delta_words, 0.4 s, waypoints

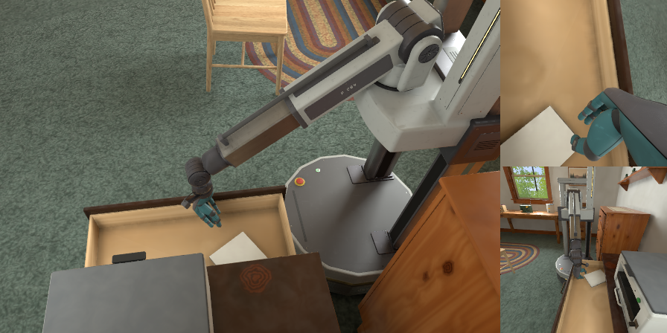R -94 1190 659, 56 71 -43, -55 71 44, 28, tips 15 25 122, 21 68 123, 4 68 123, -13 69 120, -27 64 108. Camera 1769, 2 80 60, 100 -2 0

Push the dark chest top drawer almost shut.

R left 13 up 48 away 85 tipnear 1 cw 5 tipright 1 close 15t499506500i500491499m500492500r500492500l499496500
